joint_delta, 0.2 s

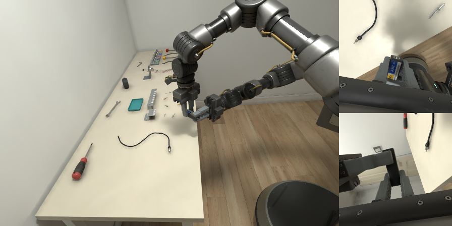R joints 57 -14 -83 67 -2 2 -35, 491 364 125, 15 99 0, 0 0 -100, 19. L joints 119 -16 123 101 61 23 9, 534 365 132, 0 0 -100, 2 -100 0, 26. Torso joints 651. Camera 49 812 606, 66 -48 -58, -65 -75 -13

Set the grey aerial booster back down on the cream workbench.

R500500500500500500500481 L500499499505500498497474
